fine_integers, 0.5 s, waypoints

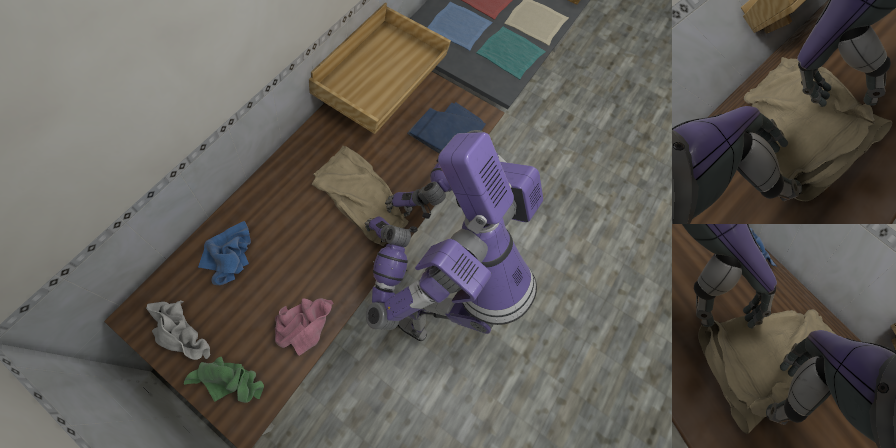R 365 -49 53, 0 0 -100, 93 36 0, 52, tips 15 13 125, 21 81 126, 4 80 126, -12 81 122. L 370 82 53, 0 0 -100, -94 33 0, 53, tips 15 -13 125, 21 -81 125, 4 -81 125, -13 -81 122. Base. Camera 126 714 1583, 24 -33 -91, -78 -63 2
36540,-4882,5306,17752,25910,24,5243,1546,1331,12453,2104,8097,12559,386,8049,12556,-1238,8088,12200,37031,8191,5306,-18199,25557,14,5263,1536,-1298,12453,2091,-8062,12528,380,-8061,12528,-1251,-8113,12164,0,0,0

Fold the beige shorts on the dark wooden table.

36544,-4781,5142,17749,25907,29,5371,1546,1136,12454,2106,8244,12560,383,8255,12556,-1236,8298,12201,37158,8068,5035,-18195,25557,17,5408,1540,-1104,12454,2089,-8270,12528,381,-8264,12526,-1249,-8312,12165,12,18,-1
